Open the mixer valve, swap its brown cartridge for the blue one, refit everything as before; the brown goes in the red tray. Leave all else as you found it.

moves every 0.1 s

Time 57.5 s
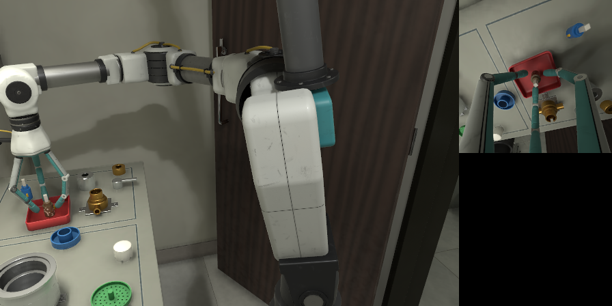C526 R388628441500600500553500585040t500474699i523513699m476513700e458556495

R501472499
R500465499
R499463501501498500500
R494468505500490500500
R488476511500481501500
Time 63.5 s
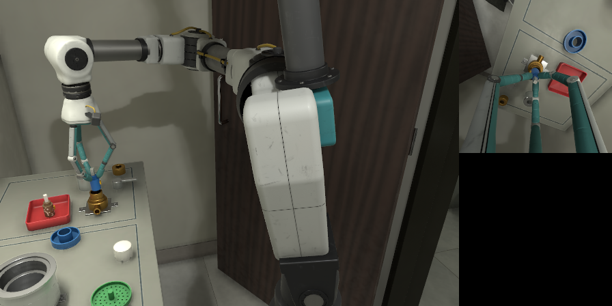C526 R415614450499600501402499478011t500486699i511506699m492505699e480549511

Rm514488493
hold
hold
hold
R500500499500499501500
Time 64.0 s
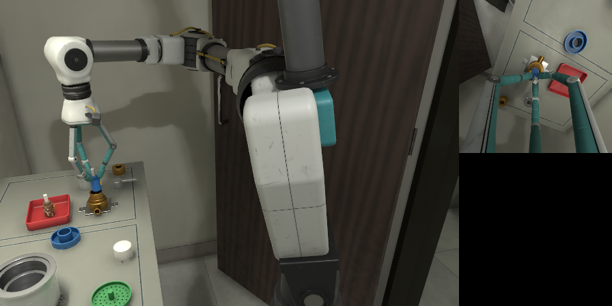C526 R416614450500600500402500478011t500486699i511506699m492505699e480549511

R499501499500498502500
R499503499501497503500
R500503499501496504500
R500505499
R501506499
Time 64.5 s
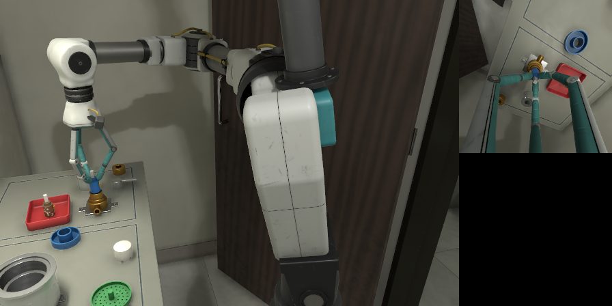C526 R415616450496600501403497474011t500486699i511506699m492505699e481550512

R500508499
R501508499t500513495i484489492m514487493
hold
hold
R501502499
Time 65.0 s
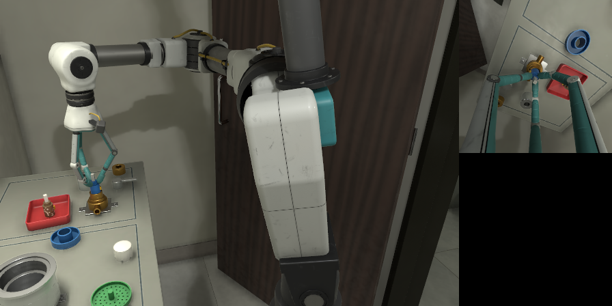C526 R415618450496600501403496474011t500486698i511506699m492504699e481551512

hold
hold
hold
R501506499
R501511499
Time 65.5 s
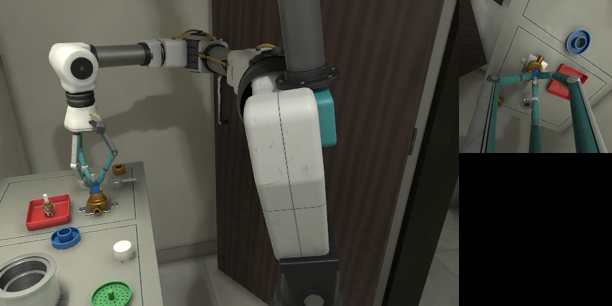C526 R415619450496600501403496474011t500486698i511506699m492504699e481551512

R501514499
R501515499
R501514499
R501513499
R501513499
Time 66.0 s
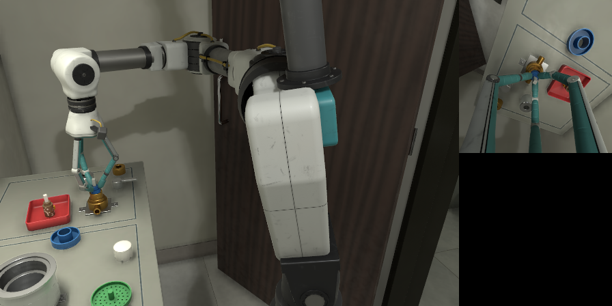C526 R415622450495600501403496474011t500486698i511506698m492504699e481552512

Ri483491493m518491492
hold
hold
R500507499t500507498i491495497m509495497
R500502499t500499500i500499500m500499500
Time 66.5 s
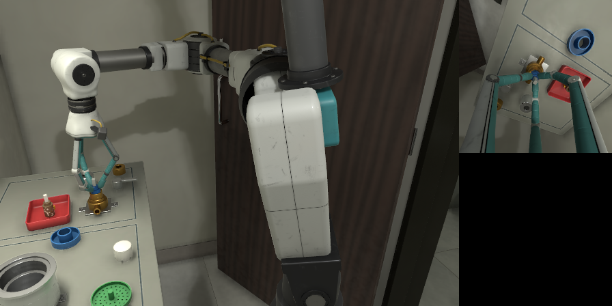C526 R415622450495600501403496474011t500486697i511506698m491504698e481552512

R500501499i501500500m499500500
Rt500498500i502501500m498501500
Rt500498501i502502501m498501501
Rt500499500i501501500
R501497499t500492501i508504501m492505501
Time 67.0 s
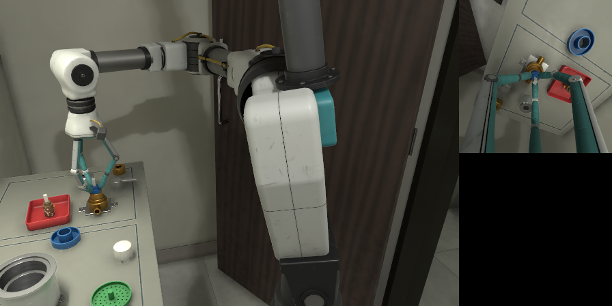C526 R415622450496600501403496474016t500484698i513507698m489505699e481552512

R501494499t500483501i515509501m482511500
R501484499t500475501i516510501m479513500
R501475499t500487501m487508500
R501469499t500498500i504503500m496503500
R501468502500501500500t500505500
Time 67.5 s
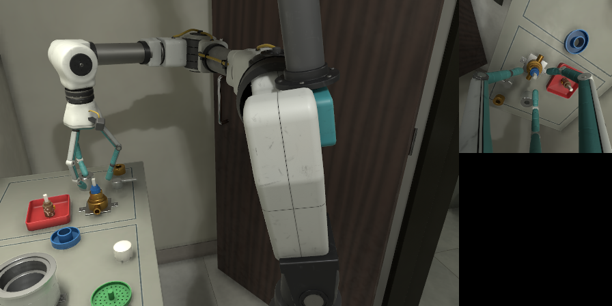C526 R415615450496600501403496474058t500464699i529517699m470518699e481550512

R502472512500505499500e508489504
R502478525499510499500
R502486542499516499500
R502493555499520498500
R503501564500523498500
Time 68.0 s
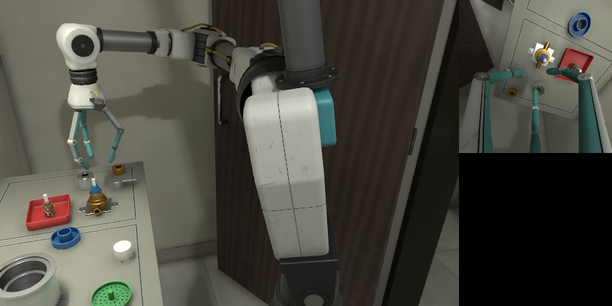C526 R415609463497600500400497490056t500466699i529517699m470518699e487548514

R503507567500524498500
R503513567500521498500
R503519565500517499500
R503528560
R503535552
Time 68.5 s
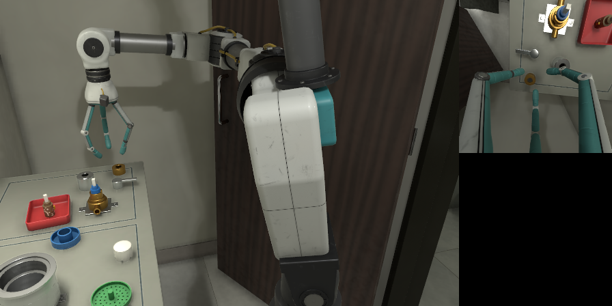C526 R416616488500600500401500514056t500466699i529517699m470518699e499550519

R502537538501502500500
R502533523
R501523511
hold
hold
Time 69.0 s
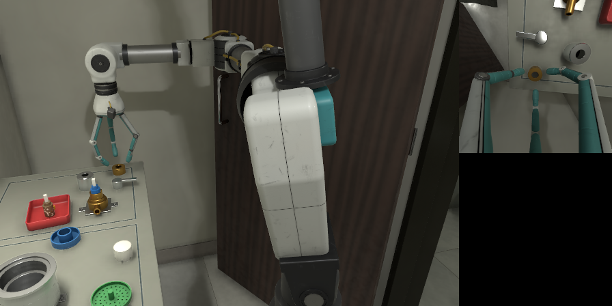C526 R416626497500600500401500515056t500466699i529517699m470518699e503552520

hold
hold
hold
R503508498
R504517498t500502500i498499500m502499500
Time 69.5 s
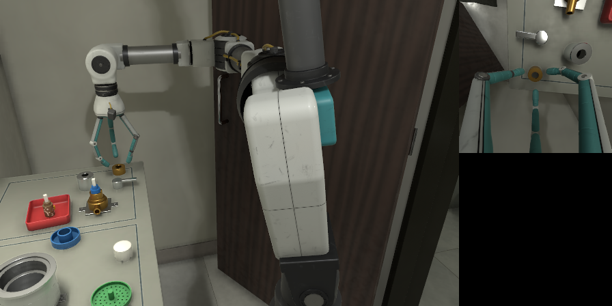C526 R417627497500600501401500515056t500466699i529517699m470518699e503552520

R504523499t500504500i496497500m504498500e500503500
R502521499
R501514499t500504500i496498500m504498500
Rt500504500i496498500m503498500
Ri496498500m503498500
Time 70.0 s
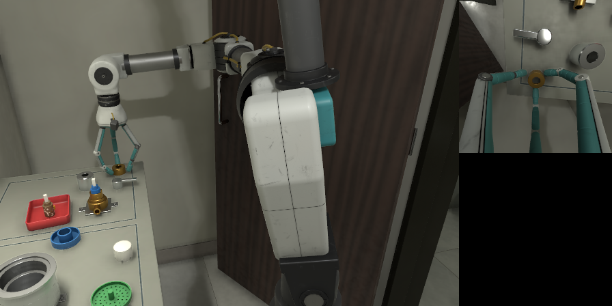C526 R417634497500600501401500515043t500472699i523514699m475515699e503553520

Rt500503500i496498500m503498500
Rt500503500i496498500m503498500
Rt500503500i496498500m503498500
Rt500503500i501500500m499500500
Rt500503501
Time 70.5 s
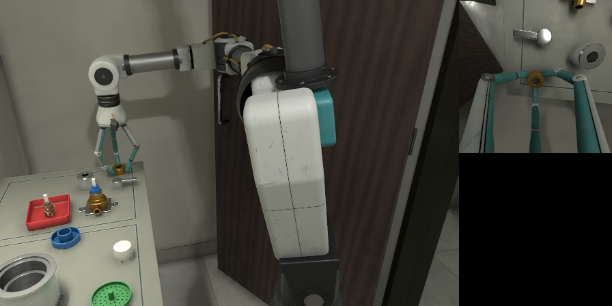C526 R417634496500600501401500515037t500477699i521512699m477513699e503553520

Rt500503501
Rt500504500
R501497499t500506500
R501489498t500504499i496498499m504498499
R501479496500498500500t500508497i487493497m513493497
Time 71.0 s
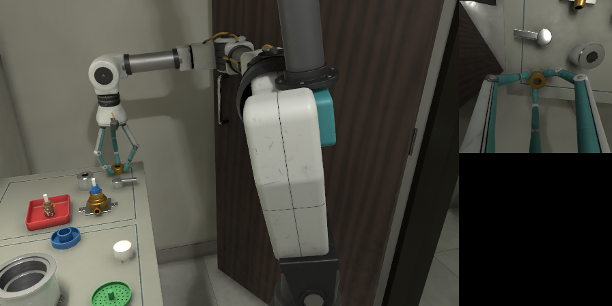C526 R417633496500600501401500515035t500481700i522513699m476513699e504553520

R501465489500494500500t500513495i479488493m521488494
R501455479500490500500t500515495i478488493m522488493
R500450466500486500500t500514495m521489493
R499451454500483500500
R500459444500482500500
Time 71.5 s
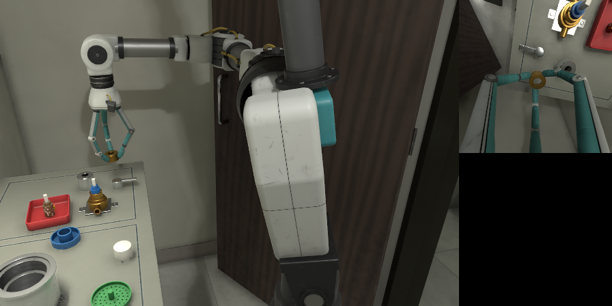C526 R417617486499600500400499500032t500483698i521512699m478513699e501550519

R500466438500482500500t500513496i479489492e471491491
R500474434500482500500
R500480432500482500500
R500489432500482499500
R500497436500483499500
